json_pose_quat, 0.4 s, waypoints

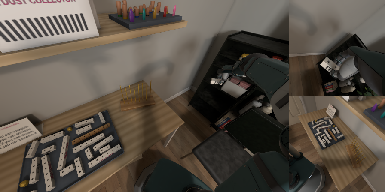R 663 105 1049, 14 -4 -99, 97 23 13, 20, tips 15 30 124, 24 65 125, 7 64 125. Base. Head 35 49. Camera 4 218 1437, 54 38 -75, 58 -81 0
{"arm": {"position": [0.663, 0.105, 1.049], "rotation": [0.067, 0.621, 0.780, 0.030], "gripper": 0.020, "thumb": [0.015, 0.030, 0.124], "index": [0.024, 0.065, 0.125], "middle": [0.007, 0.064, 0.125]}, "base": [0.000, 0.000, 0.000], "head": [0.619, 0.848]}

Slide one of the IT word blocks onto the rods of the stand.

{"arm": {"position": [0.663, 0.106, 1.050], "rotation": [0.067, 0.620, 0.781, 0.032], "gripper": 0.006, "thumb": [0.016, 0.039, 0.121], "index": [0.023, 0.061, 0.124], "middle": [0.006, 0.060, 0.123]}, "base": [0.000, 0.000, 0.247]}
